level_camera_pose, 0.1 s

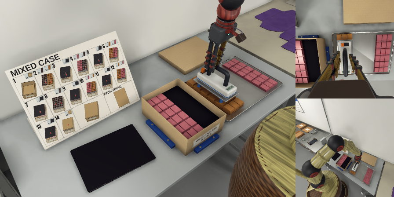R 259 628 857, -4 100 4, 79 0 62, 32. Base. Camera 778, -1 69 72, 100 1 0
R565657464496600504579500562032 B500500500

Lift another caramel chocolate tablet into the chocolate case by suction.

R568656459499600500579500562032
